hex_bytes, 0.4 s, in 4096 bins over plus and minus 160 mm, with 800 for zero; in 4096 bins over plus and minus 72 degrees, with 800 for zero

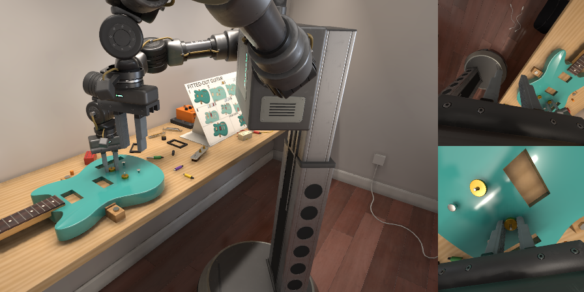R -360 497 863, 0 100 1, -88 0 -47, 22. L -172 252 540, 0 100 0, -94 0 34, 31. Base. Camera 560, 1 43 90, 100 -3 0

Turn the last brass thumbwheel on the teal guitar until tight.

8077FB802802807D8AD6C800800800800800800B84800800800
